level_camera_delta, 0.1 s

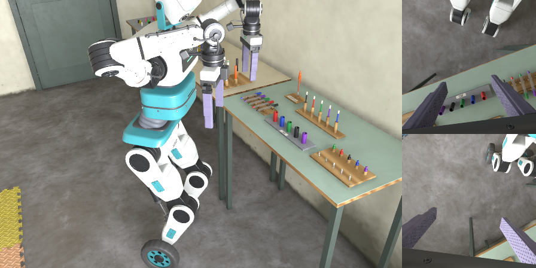R 18 563 1002, 0 100 0, 27 0 96, 128. L 172 604 1399, -3 100 -2, -21 1 98, 88. Base. Camera 890, -2 54 84, 100 4 0

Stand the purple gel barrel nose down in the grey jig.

R500500500500500500500 L518532550501462503460 B500500500
